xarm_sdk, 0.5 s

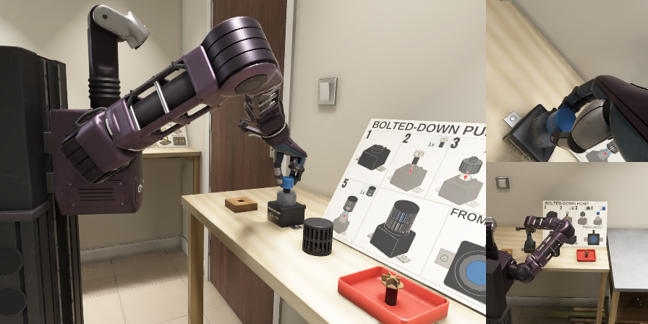R 473 -16 958, 0 0 -100, 91 42 0, 24, tips 12 21 104, 20 57 106, 6 58 105, -9 36 47, -18 35 42. Base. Camera 223 -784 1128, 17 97 -16, 98 -17 3
arm.set_servo_cartesian([473.1, -15.9, 958.3, -180.0, 0.2, 114.9])
arm.set_gripper_position(257)
arm.move_thumb(12.4, 20.7, 104.5)
arm.move_index(20.2, 57.4, 105.6)
arm.move_middle(5.7, 57.9, 105.4)
arm.move_ring(-8.9, 35.7, 46.9)
arm.move_little(-18.3, 35.4, 42.5)
base.move(0.0, 0.0, 0.0)

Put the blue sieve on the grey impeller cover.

arm.set_servo_cartesian([473.1, -15.5, 947.0, -180.0, 0.2, 114.9])
arm.set_gripper_position(98)
arm.move_thumb(14.5, 40.7, 98.0)
arm.move_index(18.3, 45.6, 102.5)
arm.move_middle(5.2, 48.1, 101.6)
arm.move_ring(-9.0, 35.8, 46.7)
arm.move_little(-18.0, 35.4, 42.5)
base.move(-0.1, 0.0, 0.0)
